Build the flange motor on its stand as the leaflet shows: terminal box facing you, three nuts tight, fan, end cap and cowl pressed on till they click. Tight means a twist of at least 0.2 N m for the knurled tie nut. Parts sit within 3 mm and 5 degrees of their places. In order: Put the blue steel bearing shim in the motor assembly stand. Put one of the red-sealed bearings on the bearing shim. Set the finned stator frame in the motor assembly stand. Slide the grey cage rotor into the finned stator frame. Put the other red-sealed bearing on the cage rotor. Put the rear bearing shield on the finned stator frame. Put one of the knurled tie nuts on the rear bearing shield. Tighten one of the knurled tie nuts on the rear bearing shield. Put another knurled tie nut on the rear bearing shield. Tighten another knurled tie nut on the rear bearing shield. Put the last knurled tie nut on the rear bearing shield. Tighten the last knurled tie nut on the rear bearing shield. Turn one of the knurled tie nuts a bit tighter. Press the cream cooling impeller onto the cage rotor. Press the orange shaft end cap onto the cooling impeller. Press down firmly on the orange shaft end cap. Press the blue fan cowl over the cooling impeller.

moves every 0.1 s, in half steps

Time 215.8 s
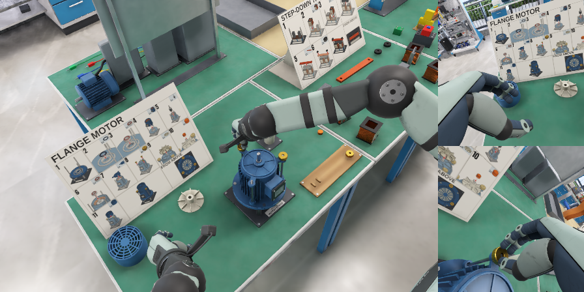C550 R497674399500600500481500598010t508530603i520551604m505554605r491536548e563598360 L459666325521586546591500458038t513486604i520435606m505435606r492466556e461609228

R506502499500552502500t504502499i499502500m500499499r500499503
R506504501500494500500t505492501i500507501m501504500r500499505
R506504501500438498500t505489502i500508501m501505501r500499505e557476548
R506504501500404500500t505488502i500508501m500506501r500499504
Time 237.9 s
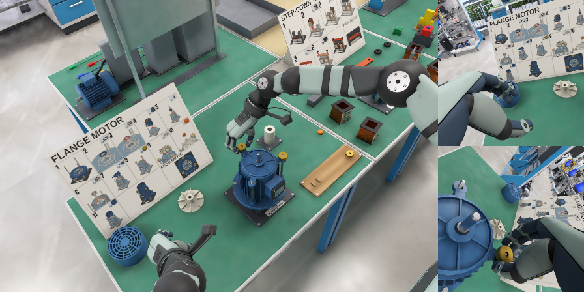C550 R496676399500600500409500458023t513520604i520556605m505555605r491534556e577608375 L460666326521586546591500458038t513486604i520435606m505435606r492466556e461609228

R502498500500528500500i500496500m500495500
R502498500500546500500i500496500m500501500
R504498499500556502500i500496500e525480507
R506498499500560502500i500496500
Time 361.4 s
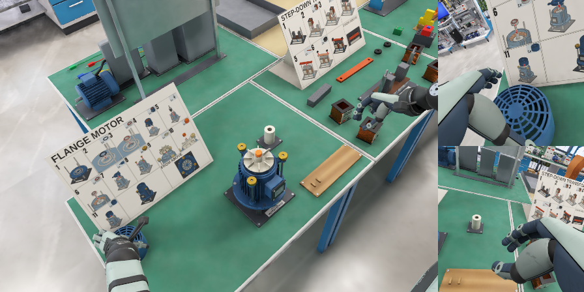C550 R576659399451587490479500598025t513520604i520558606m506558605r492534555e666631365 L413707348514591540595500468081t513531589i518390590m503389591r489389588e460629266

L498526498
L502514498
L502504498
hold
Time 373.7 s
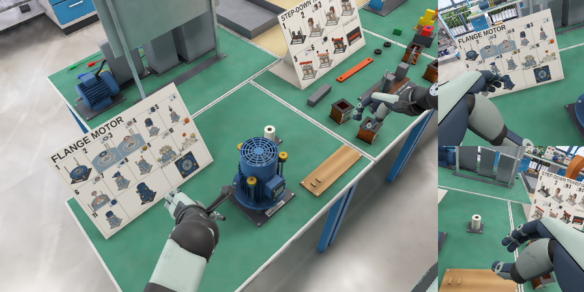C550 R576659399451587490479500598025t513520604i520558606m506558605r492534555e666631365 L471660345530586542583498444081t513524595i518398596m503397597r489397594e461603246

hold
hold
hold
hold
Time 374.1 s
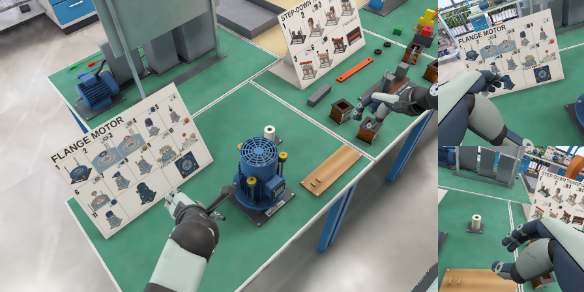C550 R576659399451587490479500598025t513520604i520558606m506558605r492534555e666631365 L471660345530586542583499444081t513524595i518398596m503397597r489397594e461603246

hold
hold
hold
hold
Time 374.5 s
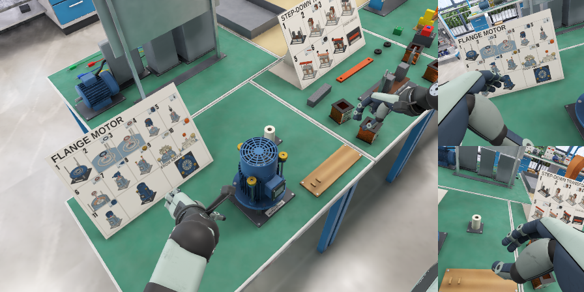C550 R576659399451587490479500598025t513520604i520558606m506558605r492534555e666631365 L471660345530586542583499444081t513524595i518398596m503397597r489397594e461603246

done
